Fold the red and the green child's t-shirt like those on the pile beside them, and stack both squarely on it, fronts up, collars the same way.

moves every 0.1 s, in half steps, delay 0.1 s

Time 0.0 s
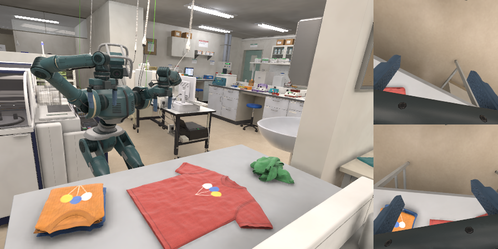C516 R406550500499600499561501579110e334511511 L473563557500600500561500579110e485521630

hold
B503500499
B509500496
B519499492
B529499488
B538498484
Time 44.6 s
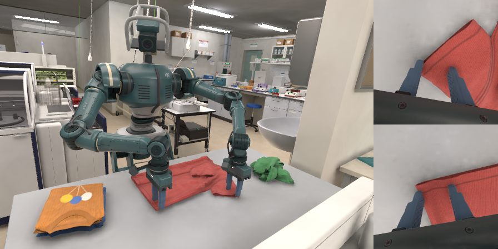C516 R484617411500600500446500584041e410561427 L558618437500600500446500584041e563535507

R500504500 L500504500
R500506500 L500506500
R502506500 L500508500
R500506500 L500508500
R500506500500500498497 L500508500
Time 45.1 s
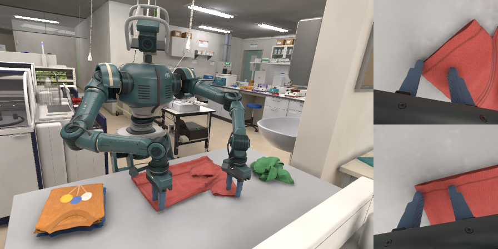C516 R484619411500600500446500584041e411562427 L558619437500600500446500584041e563536506

R500508500500500498496 L500508500
R500508500
R500508500500500500497 L498508502502500500492
R498508502
R497508505500500502494 L498508502500500500494
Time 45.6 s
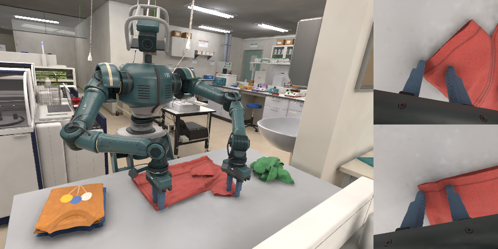C516 R484619412501600500445501584034e410562427 L558619437500600500446500584033e563536506

R497508505
R497508503500500500496 L498508502500500502495
R497508505 L499508504
R495508505500500500494 L499508504502500500495
R495506505
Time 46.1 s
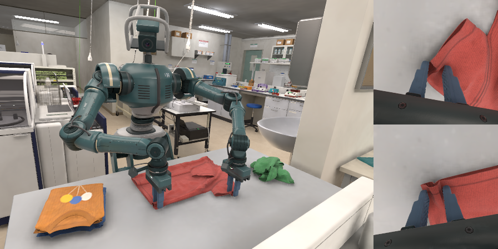C516 R483619413500600500445500584018e409562427 L557619437500600500446500584019e563536507

R497508503500502500496 L499508504500500500494
R495508505
R495508505500500500495 L499508504502500500496
R495506505
R497508503500500502497 L499508504502500500497
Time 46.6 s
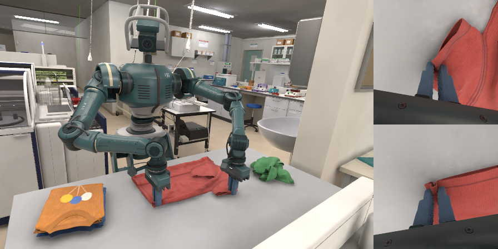C516 R482619414501600500446501584005e408563428 L557619438500600500445500584005e563536507

R497508505
R497506505
R495506505 L499508504
R497508505
hold
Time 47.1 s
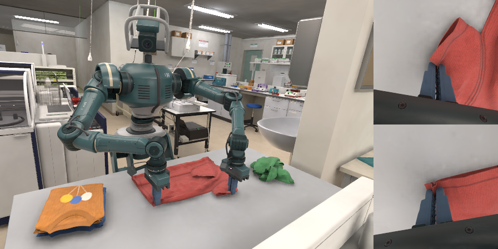C516 R482619415500600499446501584004e408563428 L557619438500600500445500584004e564536507

hold
hold
R498506502
hold
R498508502
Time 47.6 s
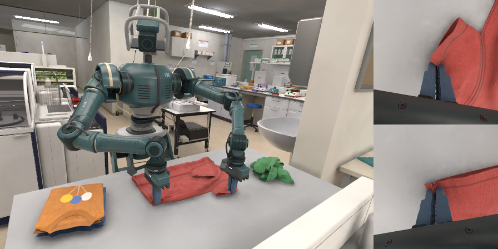C516 R482619415500600499446501584004e408563428 L557619438500600500445500584004e564536507

hold
hold
R498504502500500500500 L499502504500500500500
R498502502500500498500 L497494507
R498496500497500497500 L496482509498500498500
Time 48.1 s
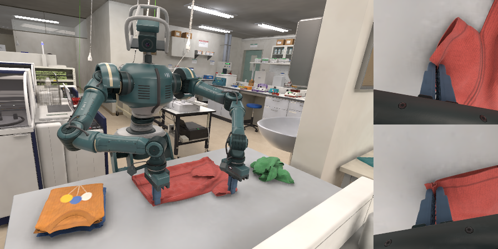C516 R482619415501600499446501584004e407563428 L557619439500600500445500584004e565535508

R498492500495500495500 L494470510495500497500
R498488502493500495500 L493464514495500497500
R498486502491500496500 L489462517495500497500
R498484502490500494500 L488464519493500497500
R498486502492500494500 L486466520493498497500
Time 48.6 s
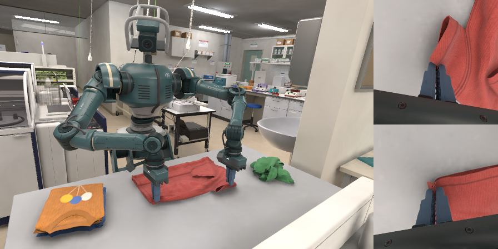C516 R481616415505600492446510584004e404562428 L554610443503600495446506584004e570529514

R498486502490500494500 L484470522495498495500
R499488504490500492500 L483472524495500495500
R497488505488500492500 L482474529493500495500
R495488505488500492500 L480474531493500495500
R495490507488500492500 L479478533493500495500
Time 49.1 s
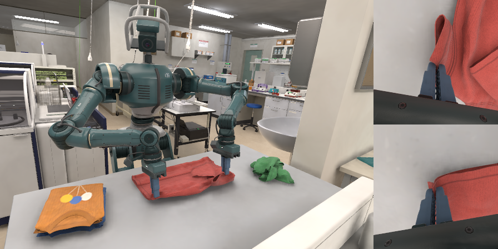C516 R481612416512598482447522582004e399562428 L549602450508599488446514583004e575523521

R494492508488500492500 L477480536493500495500
R494492510488500492500 L477486536495500495500
R494494510488500492500 L477490534495500495500
R495498507488500492500 L477498534493500495500
R495502507490500492500 L477504536491500496500
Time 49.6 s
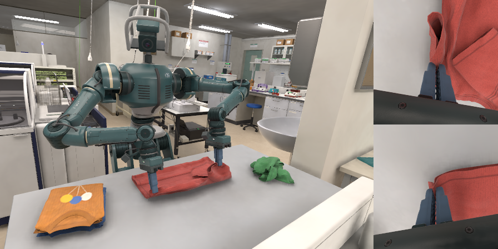C516 R479611418519594471449535578004e394562429 L543598459512598482446522582004e578521528

R495504507490500492500 L475508536490500494500
R494504510488500492500 L475512536490500494500e505502513
R494506510488500490500 L475516536490500494500
R495506507488500490500 L477518536490500494500
R495506507488500492500 L479520533492500494500
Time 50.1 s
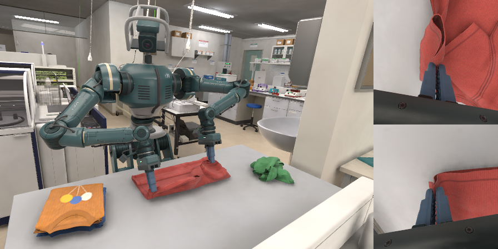C516 R478612420526588461452547574004e389564432 L537602469517595473448532579004e579523532

R495506507488500492500 L480520531492500492500
R495508507490500494500 L482522529490500494500
R495508505492500494500e491498504 L481524527491500496500
R497510505493500495500e495488495 L483530524493500495500
R497512505493500495500e499480488 L483534522493500495500
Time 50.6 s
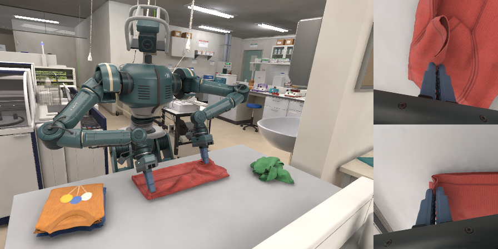C516 R477614422531582452455557569004e386564433 L531609477523591465450542576004e579530532

R499512504e504474481 L488534519493500495500
R498508502498500498500e507470478 L491530516495500495500
R498504500e505478485 L494518510
hold
hold
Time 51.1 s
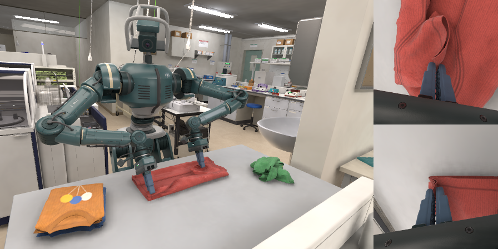C516 R477615423533581451456559567004e387559429 L530614480525589462451546574004e578535531

hold
hold
hold
hold
R498500500505502503500 L495500507
